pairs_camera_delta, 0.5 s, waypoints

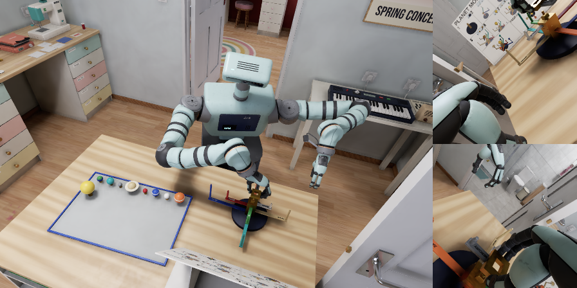R 143 174 934, -7 74 67, 95 26 -19, 29, tips 13 18 104, 20 59 105, 6 60 105. L 381 144 1041, -7 74 67, 24 -64 73, 44, tips 13 -11 105, 20 -67 106, 5 -68 105. Base. Camera 888, 7 -74 -67

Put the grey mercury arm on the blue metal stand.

R: position x=-1 y=+3 z=+3 rotation rx=-0.1 ry=+0.3 rz=+0.0 grip=-15 thumb thumb_x=+2 thumb_y=+18 thumb_z=-5 index index_x=-1 index_y=-10 index_z=-3 middle middle_x=+0 middle_y=-8 middle_z=-3 | L: position x=-1 y=-1 z=+0 rotation rx=+0.0 ry=+0.0 rz=+0.0 grip=+1 thumb thumb_x=+0 thumb_y=+0 thumb_z=+0 index index_x=+0 index_y=+0 index_z=+0 | base forward=+0 left=+0 turn_left=+0.0
